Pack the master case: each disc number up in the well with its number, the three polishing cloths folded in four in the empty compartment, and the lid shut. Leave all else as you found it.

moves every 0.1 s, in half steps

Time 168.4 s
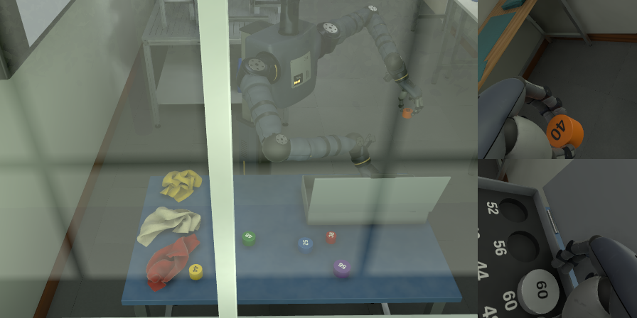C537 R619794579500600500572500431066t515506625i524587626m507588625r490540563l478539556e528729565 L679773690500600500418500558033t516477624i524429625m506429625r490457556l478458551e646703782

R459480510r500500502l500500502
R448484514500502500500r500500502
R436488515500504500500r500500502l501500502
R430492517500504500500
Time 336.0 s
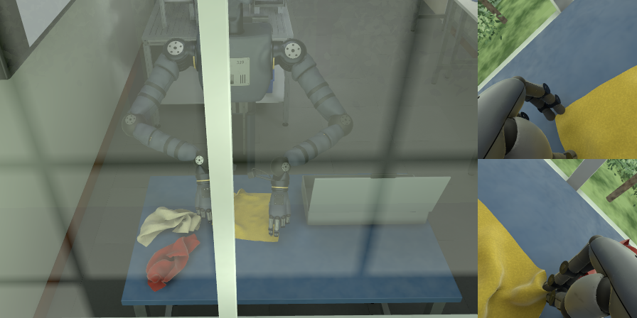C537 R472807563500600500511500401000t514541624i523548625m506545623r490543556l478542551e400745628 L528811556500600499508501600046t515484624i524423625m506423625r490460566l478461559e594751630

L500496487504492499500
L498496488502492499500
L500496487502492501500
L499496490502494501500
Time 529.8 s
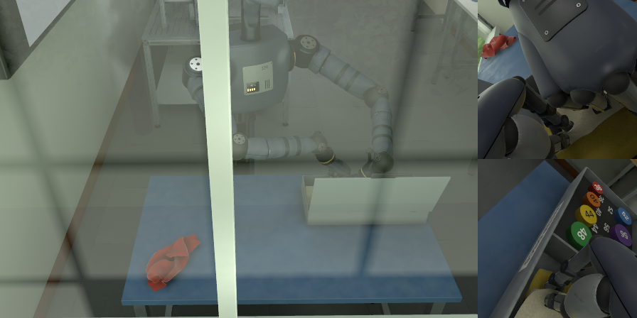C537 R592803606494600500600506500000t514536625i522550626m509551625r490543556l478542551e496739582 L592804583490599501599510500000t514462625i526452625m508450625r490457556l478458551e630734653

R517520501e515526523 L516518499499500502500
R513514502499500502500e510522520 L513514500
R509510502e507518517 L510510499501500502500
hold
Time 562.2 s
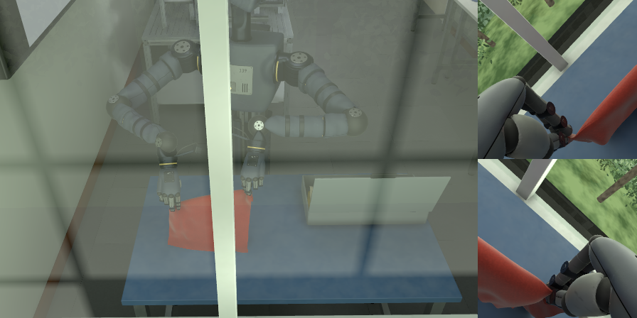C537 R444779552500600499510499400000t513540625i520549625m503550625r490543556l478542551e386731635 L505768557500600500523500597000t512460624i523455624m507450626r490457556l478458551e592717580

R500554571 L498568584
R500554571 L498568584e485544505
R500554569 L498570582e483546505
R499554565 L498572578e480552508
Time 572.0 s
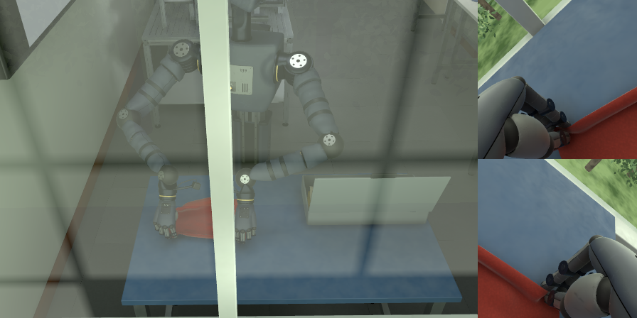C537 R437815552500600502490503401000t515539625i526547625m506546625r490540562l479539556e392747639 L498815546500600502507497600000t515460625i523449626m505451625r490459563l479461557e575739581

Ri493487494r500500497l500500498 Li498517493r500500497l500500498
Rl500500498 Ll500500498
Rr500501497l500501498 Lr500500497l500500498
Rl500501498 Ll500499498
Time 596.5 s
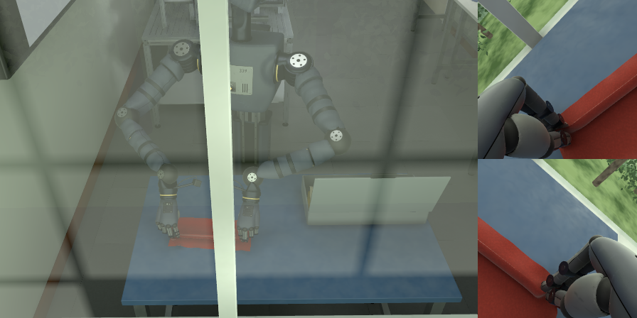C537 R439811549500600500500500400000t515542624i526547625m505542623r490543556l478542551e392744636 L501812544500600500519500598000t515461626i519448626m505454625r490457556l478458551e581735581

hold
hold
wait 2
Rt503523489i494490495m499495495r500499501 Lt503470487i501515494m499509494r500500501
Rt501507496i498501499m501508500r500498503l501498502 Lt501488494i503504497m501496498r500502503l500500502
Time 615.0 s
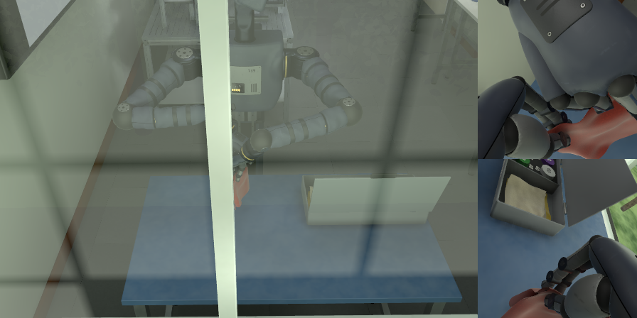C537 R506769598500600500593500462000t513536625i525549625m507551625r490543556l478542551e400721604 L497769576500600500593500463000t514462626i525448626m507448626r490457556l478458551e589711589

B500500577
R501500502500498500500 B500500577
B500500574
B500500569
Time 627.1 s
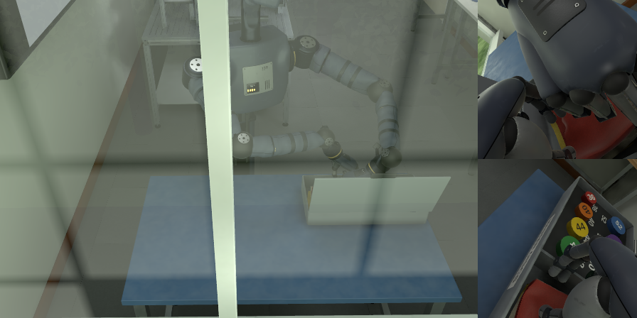C537 R597797607493600500600507500036t515521624i523572626m507573625r490540566l478539560e500740584 L597797583489599500599511500037t515479624i524428625m507427625r490460566l478461559e633728653

R494464500 L494466500501500496500
R485462498501500496500 L486462502500500494500
R481460499501500496500 L480458502500500494500
R475460501 L475458499500500494500
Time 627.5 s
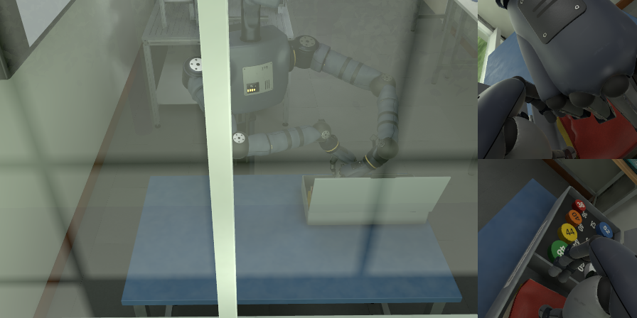C537 R594788607497600500600503500036t515521624i523572626m507573625r490540566l478539560e496737581 L594788583494600500600506500037t515479624i524428625m507427625r490460566l478461559e635723654

R471462500499500498500 L471464500500500494500
R465468500501500498500e468484478 L465468500
R461472501501500498500 L460470499501500496500
R459472502499500498500 L458470500
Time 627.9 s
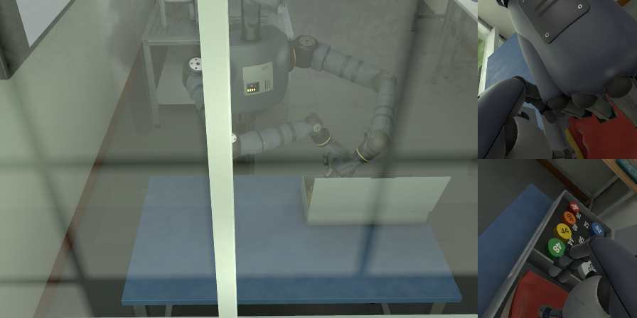C537 R588782607498600500600502500036t515521624i523572626m507573625r490540566l478539560e489734576 L588782583497600500600503500037t515479624i524428625m507427625r490460566l478461559e635719653

R460472499499500498500 L461472501499500496500
R468476499 L469476501499500496500
R477484501 L477484501
R488492502502500499500 L487492500
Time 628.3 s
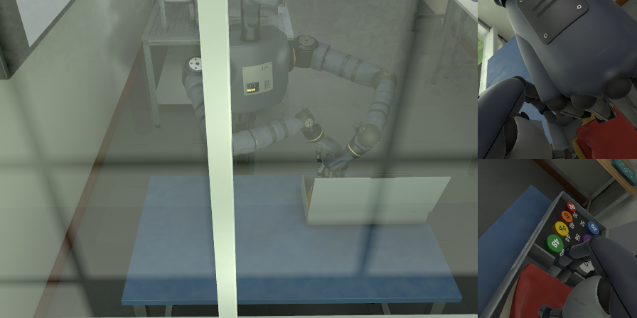C537 R581777607500600500600500500036t515521624i523572626m507573625r490540566l478539560e483733573 L581777583500600500600500500037t515479624i524428625m507427625r490460566l478461559e635717651

hold
R501500502500500500500
hold
hold
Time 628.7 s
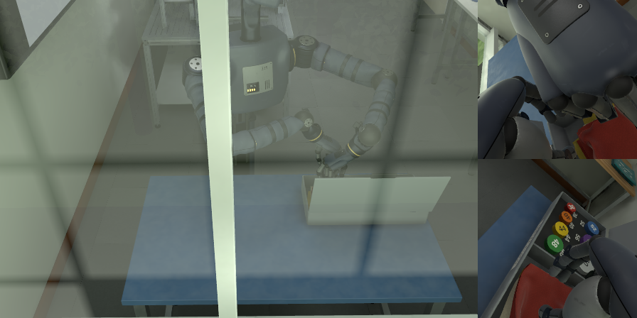C537 R580777607500600500600500500036t515521624i523572626m507573625r490540566l478539560e483733573 L580777583500600500600500500037t515479624i524428625m507427625r490460566l478461559e635716651

R494500500 L502494501500498500500i500499500m500499500
R487498500 L506488500500494500500
R481496499 L510482499500492500500
R475496501 L513476500500488500500e510480512
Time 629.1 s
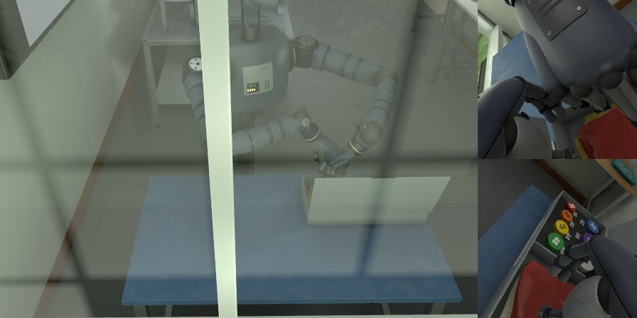C537 R578776607500600500600500500036t515521624i523572626m507573625r490540566l478539560e481733573 L582774583499600500600501505038t515479624i524427625m507426625r490460566l478461559e636716652

R469496501 L517468501500484500500
R463494503 L521462502500480500500
R461492501500502500500 L523462501500478500500
R459494502 L525464499500476500500
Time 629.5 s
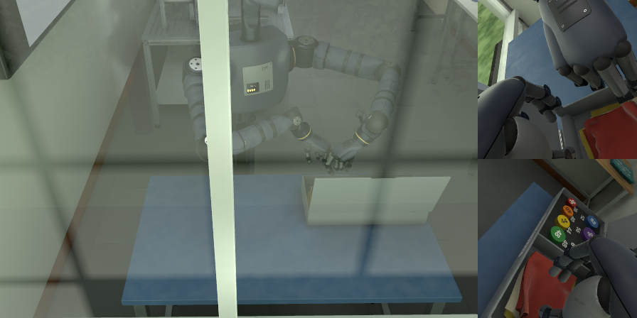C537 R570775607500600500600500499036t515521624i523572626m507573625r490540566l478539560e474733571 L587766583500600500598500520038t515479624i524427625m507426625r490460566l478461559e639711657

R459494502 L525464499501474502500
R461494501 L527464498499472502500
R463494501e467490493 L529466500498470501500
R463496501500502500500 L530468502499468502500
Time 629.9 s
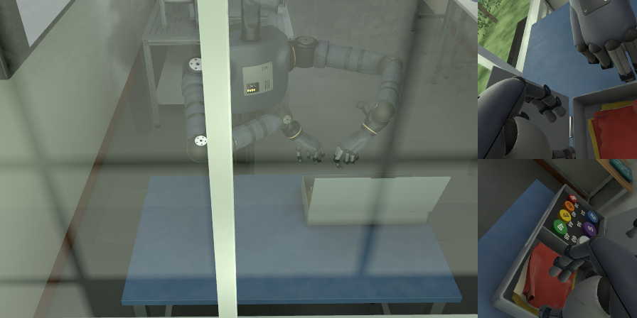C537 R561774607500600500600500498036t515521624i523572626m507573625r490540566l478539560e466732570 L593759583499600499591502541038t515479624i524427625m507426625r490460566l478461559e642708664

R464498498 L529466500499468502500
R464500498501502502500 L529466498499468502500
R467502495501502502500 L529466498499468502500e509480531
R469506495500502500500 L529468498499468502500e507480531
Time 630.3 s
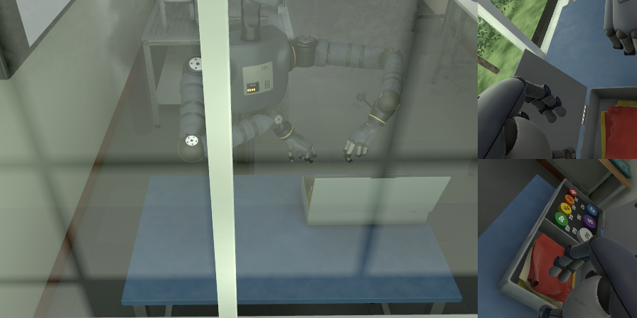C537 R554774606500600500600500497036t515521624i523572626m507573625r490540566l478539560e459732569 L599751583497600497579504561038t515479624i524427625m507426625r490460566l478461559e644704671

R470508492500504500500 L529470498500468500500e506482527
R470508492 L525470494499468502500t500499500e504486520
R470506490500502500500 L524470489497466503500t500495499i500502500m500502500
R470508492500502500500 L521474485496468501500t500499500i500499500m500499500
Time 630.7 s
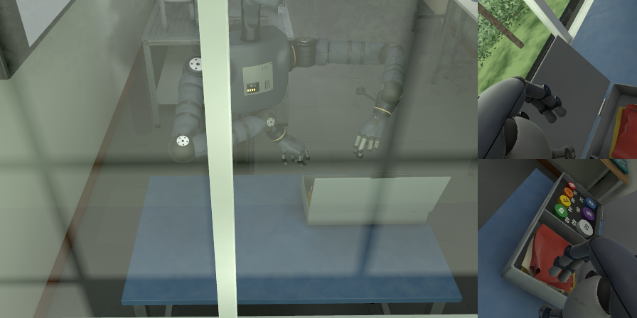C537 R547776604500600500600500494036t515521624i523572626m507573625r490540566l478539560e451732570 L605745581496600495561506579035t515477624i524428625m507427625r490460566l478461559e645701676

R470510492500504500500 L517476480496468501500t500496500i500502500m500502500
R470508492500504500500 L516478476496468501500t500502500i500500501m500500501
R470508492 L515480475496468501500t500502500i500501500m500501500
R472508492500502500500 L513480475496468501500
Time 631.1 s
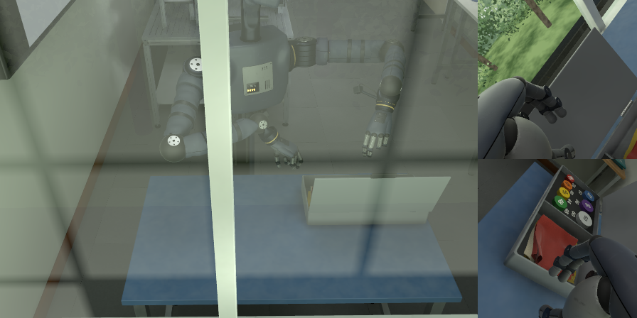C537 R542777603500600500600500492036t515521624i523572626m507573625r490540566l478539560e444732571 L608741576497600492543509590035t515477624i524428626m507427625r490460566l478461559e645699677

R472508492501504502500 L515480475496468501500
R470508492501504502500 L515480475496468501500
R470508492500504500500 L513480475494468502500e497484490
R470508492 L513480473494468500500e497482489
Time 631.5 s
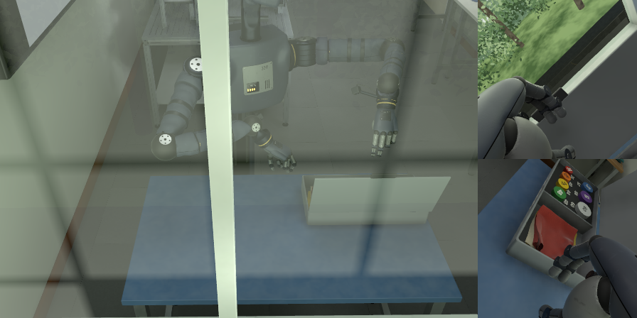C537 R535779601500600500599500489036t515521624i523572626m507573625r490540566l478539560e437732573 L612736570498599487517513598036t515478624i524428625m507428625r490460566l478461559e644696675

R475508493500502500500 L510484478496472499500e496486487
R479506494 L509486483498478501500e495488489
R486504496500502500500 L509488487498482501500e495490489
R491502497 L507492489498488501500
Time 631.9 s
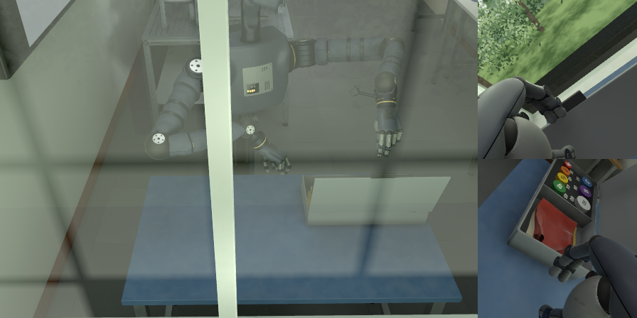C537 R531781600500600500599500488036t515521624i523572626m507573625r490540566l478539560e431732575 L614733566500599485502515599036t515478624i524428625m507428625r490460566l478461559e643693673

R495500497 L503494495498494501500
hold
hold
hold
L501500489502500499500
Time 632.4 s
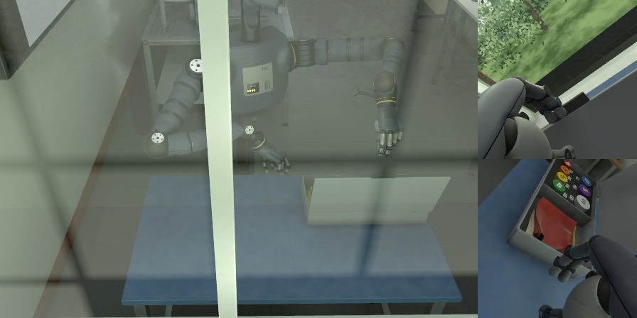C537 R531781600500600500599500488036t515521624i523572626m507573625r490540566l478539560e430732575 L614733566500599485500515599036t515478624i524428625m507428625r490460566l478461559e643693672

L499500475506500500500
L499500461510500499500
L500502450510500499500
L498504451511500501500
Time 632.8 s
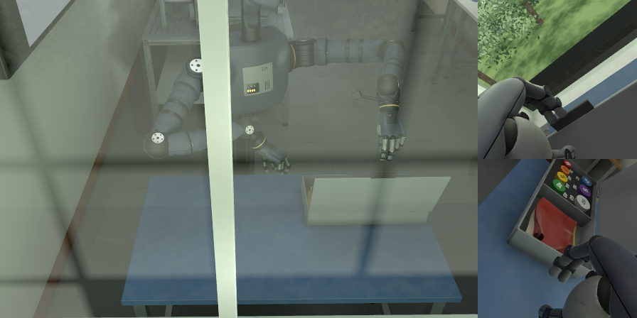C537 R531781599500600500599500488036t515521624i523572626m507573625r490540566l478539560e430732575 L614733558500600491500509600036t515478624i524428625m507428625r490460566l478461559e640692663

L498506459511500501500
L499510469508500500500
L499516475506500498500
L501518481504500499500
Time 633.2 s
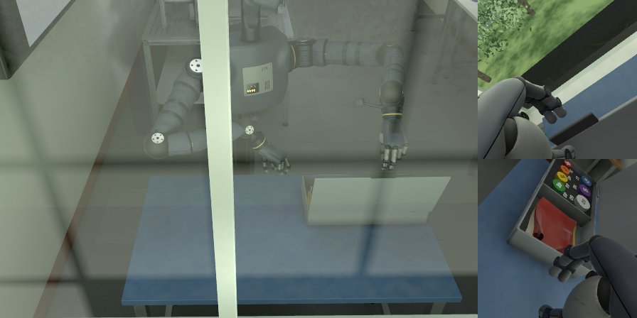C537 R531781599500600500599500488036t515521624i523572626m507573625r490540566l478539560e430732575 L614736551500600498500502600036t515478624i524428625m507428625r490460566l478461559e636692654

L500520485
L501520489502500499500
L500520494502500499500
L499518498
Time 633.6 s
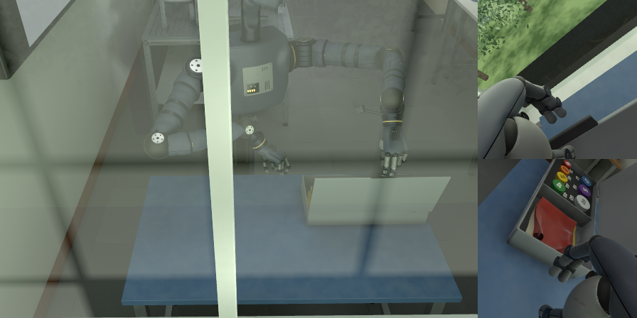C537 R531781599500600500599500488036t515521624i523572626m507573625r490540566l478539560e430732575 L614740549500600500500500600036t515478624i524428625m507428625r490460566l478461559e635694651

L501516502
L501516504
L501516504e502502501
L501514502e500496500
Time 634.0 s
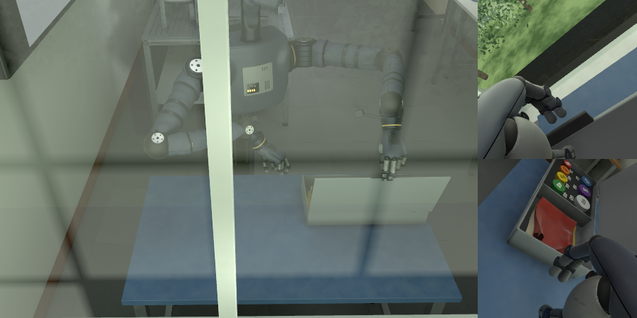C537 R531781599500600500599500488036t515521624i523572626m507573625r490540566l478539560e430731575 L614743549500600500500500600036t515478624i524428625m507428625r490460566l478461559e635695651

L498508501e500498500
L498504501
hold
hold
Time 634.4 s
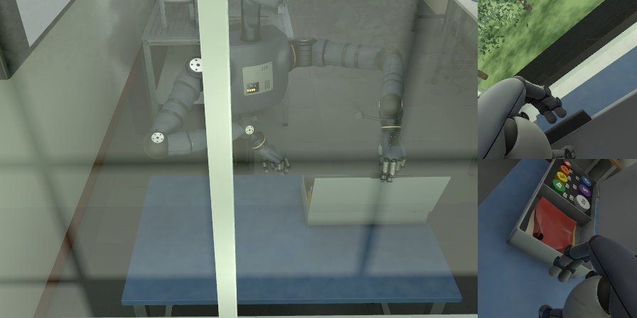C537 R531781599500600500599500488036t515521624i523572626m507573625r490540566l478539560e430731575 L614745549500600500500500600036t515478624i524428625m507428625r490460566l478461559e635695651

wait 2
Lt500497500i500504500m500504500
Lt500489500i500511500m500511500
Li500511500m500511500
Lt500498500i500501500m500501500
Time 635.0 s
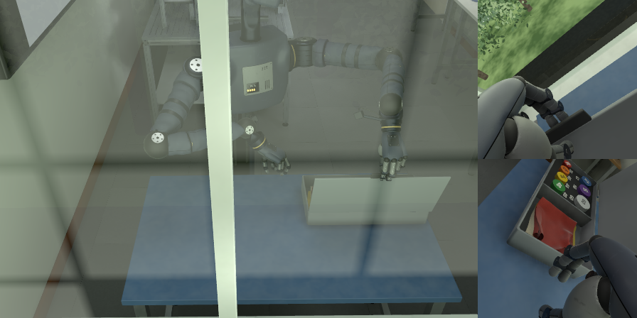C537 R531781599500600500599500488036t515521624i523572626m507573625r490540566l478539560e430731575 L614745549500600500500500600023t515472624i524435625m507435625r490460566l478461559e635695651

Lt501494499i499503499m499502499r500500498l501500499
Lt500500501i499500500m499500500r500500501l501500500
Lt500497500i500504500m500504500r500500501
Lt500495498i500504499m500505499r500500498l500500498
